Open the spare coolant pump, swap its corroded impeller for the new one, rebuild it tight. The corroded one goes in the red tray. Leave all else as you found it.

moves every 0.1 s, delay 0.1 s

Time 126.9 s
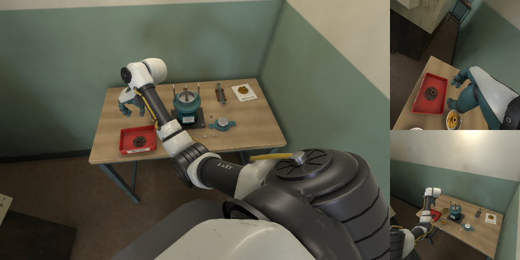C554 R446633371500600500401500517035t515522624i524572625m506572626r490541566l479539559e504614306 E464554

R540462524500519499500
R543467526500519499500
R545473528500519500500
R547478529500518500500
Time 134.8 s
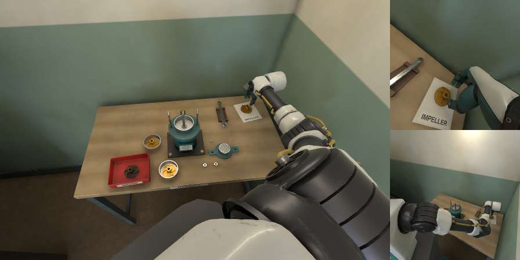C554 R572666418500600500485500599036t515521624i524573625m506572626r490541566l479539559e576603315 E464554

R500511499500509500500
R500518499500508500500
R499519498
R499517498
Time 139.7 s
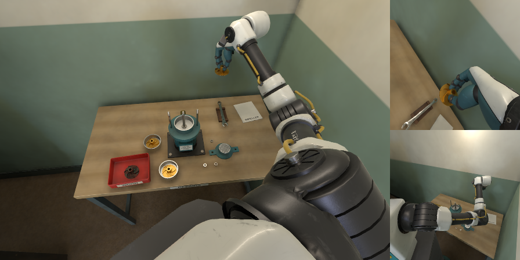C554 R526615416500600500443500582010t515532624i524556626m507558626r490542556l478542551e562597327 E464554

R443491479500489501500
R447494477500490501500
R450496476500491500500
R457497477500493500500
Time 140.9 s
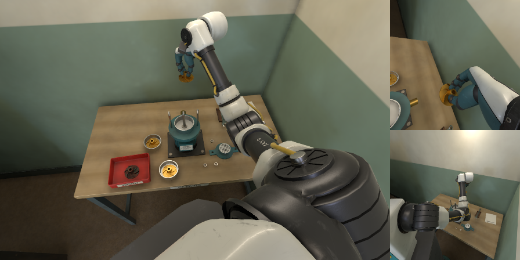C554 R494613402500600500427500569010t515532624i524556626m507557626r490542556l478542551e540606325 E464554

B483513500
B471522499
B462528499
B458532499
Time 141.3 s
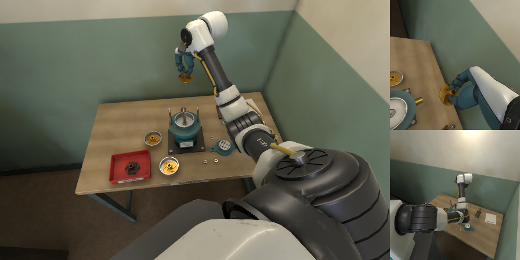C555 R494613400500600499428500569010t515532624i524556626m507557626r490542556l478542551e540606319 E464554

B456533499
B459531499
B467525499
B478517499
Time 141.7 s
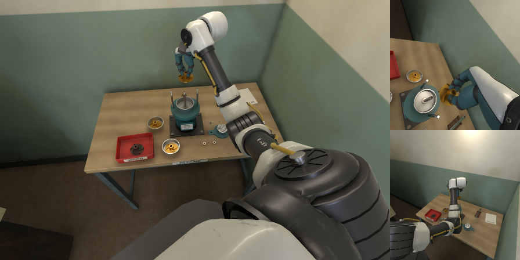C554 R494612402500600500427500569010t515532624i524556626m507557626r490542556l478542551e540606325 E464554

B489508499
hold
hold
hold
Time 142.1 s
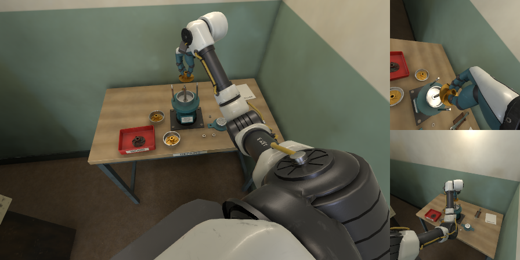C554 R494613403500600500427500569010t515532624i524556626m507557626r490542556l478542551e540606326 E464554

hold
hold
hold
hold
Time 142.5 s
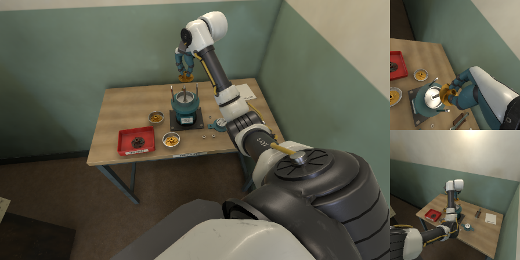C554 R494612401500600500427500569010t515532624i524556626m507557626r490542556l478542551e540606325 E464554

hold
hold
hold
R497498497500498500500
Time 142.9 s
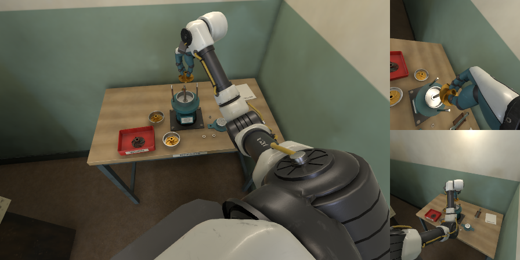C554 R494613402500600500427500569010t515532624i524556626m507557626r490542556l478542551e540606325 E464554

R494499496500497500500
R494505496500495500500
R496510498501494500500
R499512499501495500500
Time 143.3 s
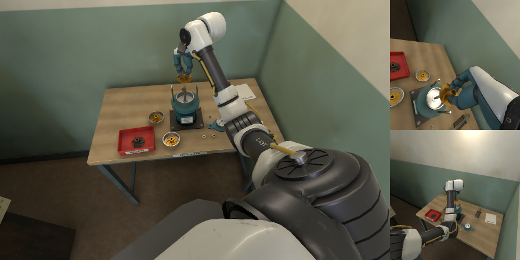C554 R492614401500600500424500565010t515532624i524556626m507557626r490542556l478542551e539607324 E464554

R500510499500497500500
R500506498t502520493i499492497m498487494
R500501498500499500500
hold
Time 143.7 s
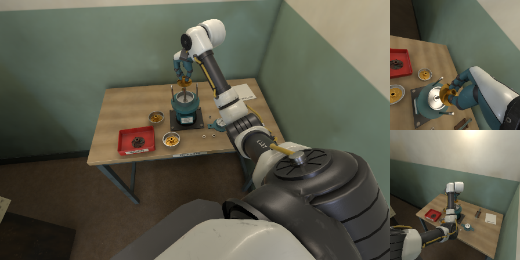C554 R492619401500600500422500562010t515532624i524556626m506557626r490542556l478542551e540607323 E464554

hold
hold
hold
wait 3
R499501498500498500500
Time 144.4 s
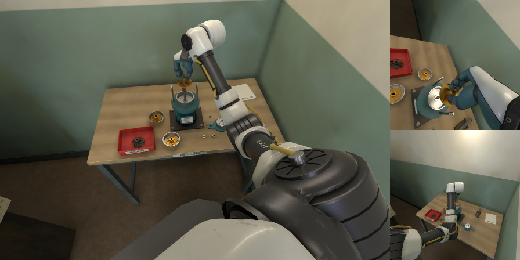C554 R492618401500600500421500562009t516532624i525556626m506557626r490542556l478542551e540607324 E464554

R498504498500496500500
R498506499500496500500
R499506499
R499506499501499500500
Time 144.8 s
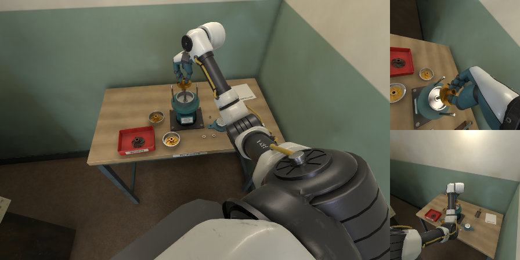C554 R491621401500600500419500559009t516532624i525556626m506557626r490542556l478542551e540608323 E464554

R500505498
R500505498
R500505498500500500500
R500506498
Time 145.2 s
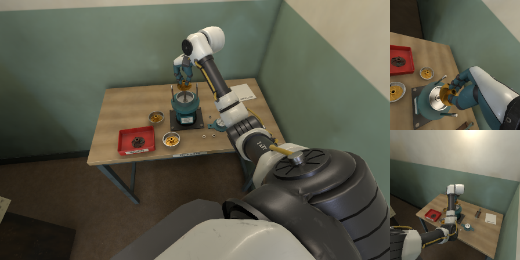C554 R492624401500600500419500558009t516532624i525556626m506557626r490542556l478542551e540609322 E464554

R499507498
R499513499
R499520499
R500527499
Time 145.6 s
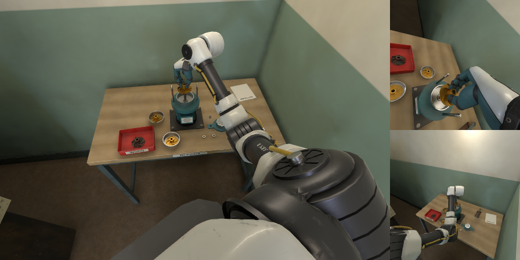C554 R491630401500600500419500558009t516532624i525556625m506557626r490542556l478542551e540610321 E464554

R499529499
R499527499
R499524499t500520493i498494497m500489494
R500516499
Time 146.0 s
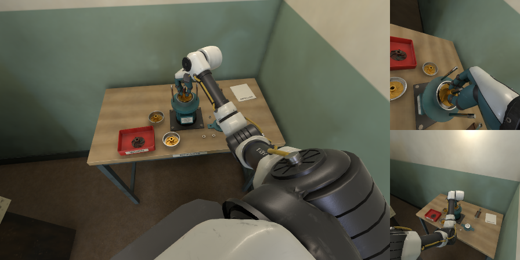C554 R491641401500600500419500558009t516531624i525555625m506557626r490542556l478542551e540613318 E464554

R499509499
hold
hold
hold
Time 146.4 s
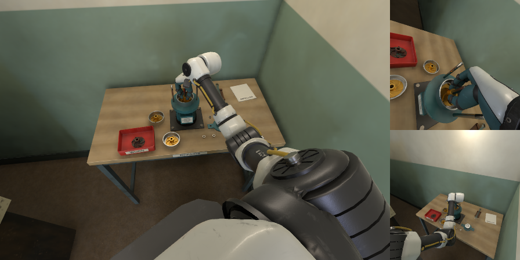C554 R491644401500600500419500558010t516531624i524555625m507557626r490542556l478542551e540614317 E464554

Rt500515495i499495498m499492496
R500497499500499500500t500505499i499498500m500497499
R500489499t500499500i500501500m500501500
R500479499500500500500t500497500i500503500m500503500
R500465499t500496500i500505500m500505500
R500457498t500491499i500513500m500513499r500500503l501498502
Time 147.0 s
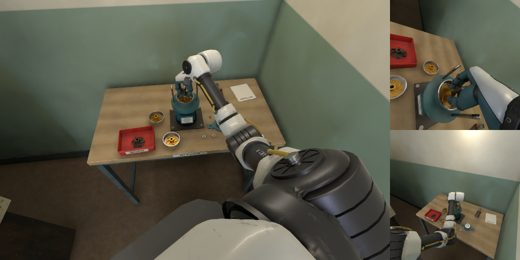C554 R491639401500600500418500558015t516528625i524557625m507559626r490542556l478542551e541613318 E464554

R500453498t499496500i500511500m500510499r500499504l501497503
R500456498i499507500r500500505l500498505
R500471499r500499504
R500487499r499500503l500500502
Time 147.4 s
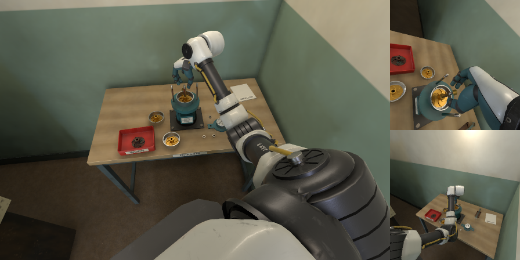C554 R492623401500600500418500558031t515523624i524569625m507570625r490542561l479539555e540608323 E464554

Rl501500502
Rr500500502
Rl500500502
Rr500500502l500500502
R498498498t500494500i500507500m500506500r500499501
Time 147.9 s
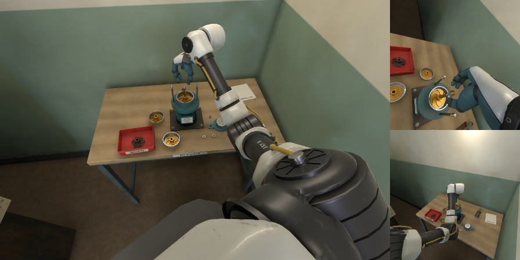C554 R492622401500600500418500558031t515524625i524569625m507570625r490541565l478539559e540608323 E464554

R491497498500501500500t500482500i500518500m500518500r500499501
R482497498t500471500i500529500m500528500r500499501
R468499497500502500500t500472499i500528499m500529500
R458504497500503500500t500481498
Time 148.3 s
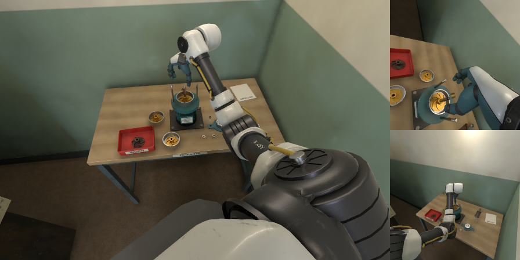C554 R485621401500600500419500559087t515496625i524598626m507598626r490540566l479539559e533608323 E464554

R450513497500505500500i500508499
R450521497501506500500
R454530497501506500500
R461538497501506500500
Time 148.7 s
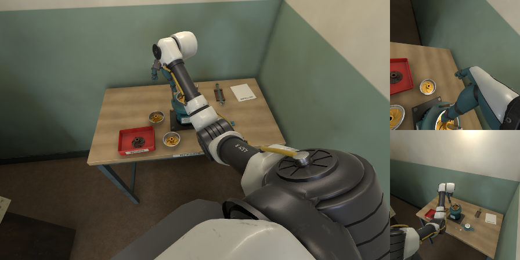C554 R467630400500600500424500565096t515488623i524604625m507606625r490540566l479539559e516609318 E464554

R469544497500506500500
R475549497501507500500
R482552498501506500500
R488554498501506500500
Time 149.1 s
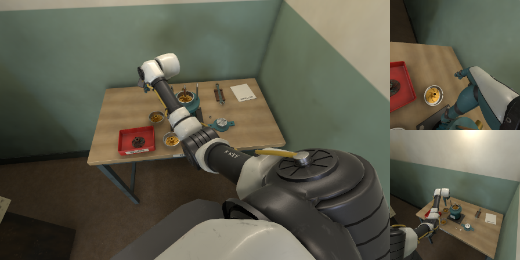C554 R456648400500600500429500571096t515488623i524604625m507606625r490540566l479539559e508611312 E464554

R494549499501505500500
R496542498
R499531499500502500500
R500520499
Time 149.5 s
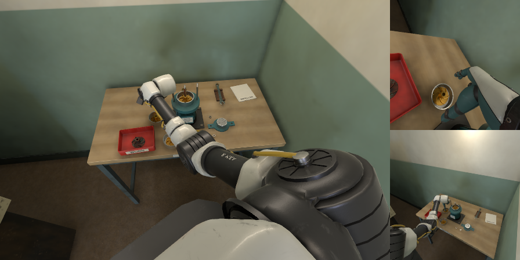C554 R455666400500600500433500574096t515488623i524604625m507606625r490540566l479539559e506611311 E464554

R500509499
R500502498501500500500
hold
hold
